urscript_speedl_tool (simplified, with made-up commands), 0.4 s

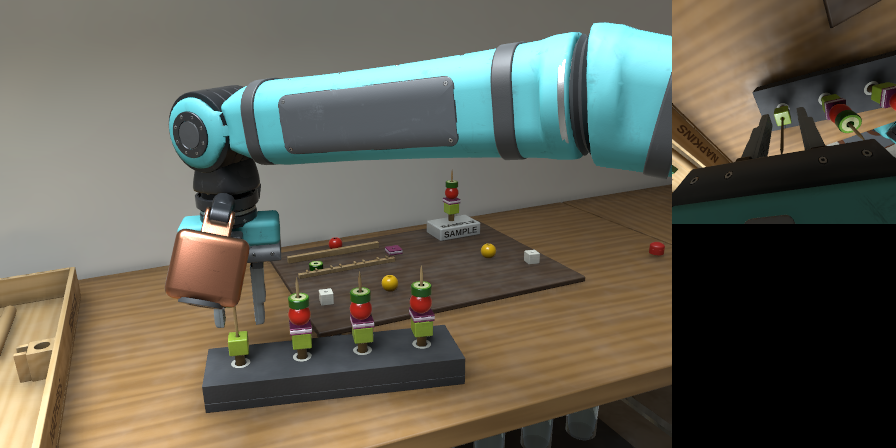R -131 322 631, 0 100 0, 100 0 9, 36. Base. Camera 419, -2 32 95, 100 5 0

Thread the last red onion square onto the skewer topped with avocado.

speedl(in_tool([0.173, 0.107, -0.049, 0.00, -0.01, 0.69]), a=5)
rq_move(172)
set_base([0.000, 0.000, 0.000])
